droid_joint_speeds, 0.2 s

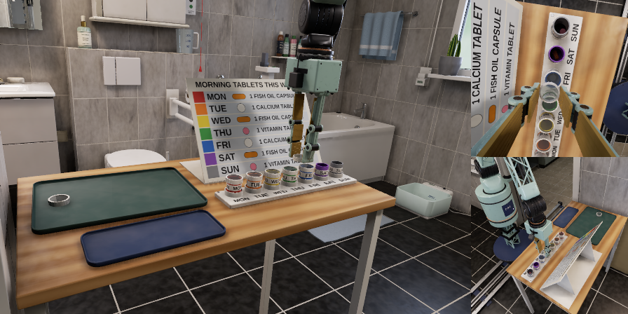R joints 21 43 107 2 30 -113, 725 -268 100, 0 2 -100, -100 0 0, 41. Torso joints 151. Camera 52 356 356, 81 -50 -30, -51 -86 6

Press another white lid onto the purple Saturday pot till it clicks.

[0.26, 0.08, -0.17, 0.00, 0.08, -0.26, 0.82, 0.000]
